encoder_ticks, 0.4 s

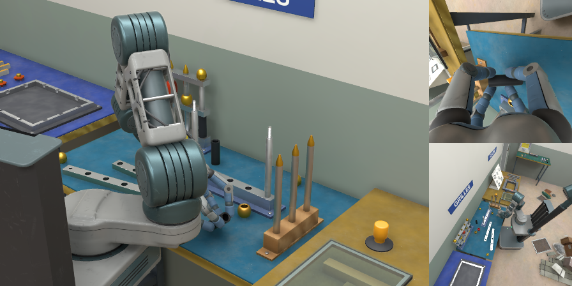R joints 73 -122 29 133 37 42 -2, 330 -147 856, 3 -64 -77, 86 41 -31, 34, tips 0 -27 157, 27 0 157, 0 27 157, -27 0 157. Torso joints 582. Base. Camera -829 -721 1709, 80 40 -45, 45 -90 -1
2883,657,2379,3562,2466,2531,2023,34,0,-27,157,27,0,157,0,27,157,-27,0,157,582,0,0,2048

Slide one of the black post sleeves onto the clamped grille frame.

2612,793,2657,3478,2632,2648,1942,20,0,-14,152,7,0,148,0,8,148,-6,0,148,583,0,0,2048
